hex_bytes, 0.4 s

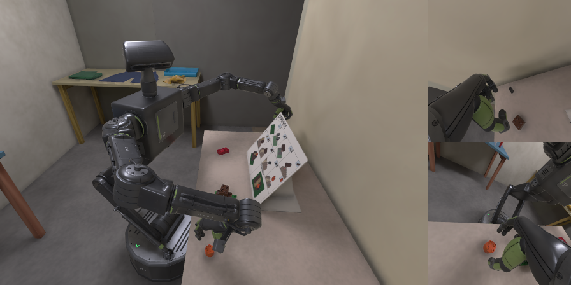R 2 624 400, -1 100 -1, -80 0 60, 62, tips 15 8 124, 23 86 125, 6 86 125, -10 40 66, -21 39 60. L 415 528 1119, -1 100 0, -95 -1 -32, 28, tips 16 -17 107, 16 -77 108, 6 -44 74, -10 -40 66, -21 -39 60. Base. Camera 680, 1 52 85, 100 -2 0

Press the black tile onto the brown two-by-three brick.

80080080080080080059B8008008008008008008008008008008008008008008007A9559AB17F8802722B4B800800800800800800800800800800800800800800800800800800
